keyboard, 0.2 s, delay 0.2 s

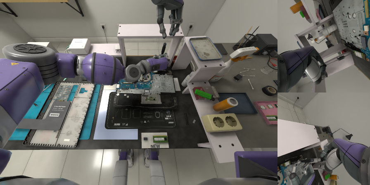R 121 225 385, 21 90 -38, 90 -2 44, 21, tips 15 29 125, 23 64 125, 6 65 125, -10 40 66. L 125 354 401, 29 14 95, -96 5 29, 0, tips 18 -37 105, 19 -54 108, 7 -45 63, -10 -43 56. Base. Head 0 63. Camera 500, 0 89 45, 100 0 0

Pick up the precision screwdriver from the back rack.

L> d1 f2
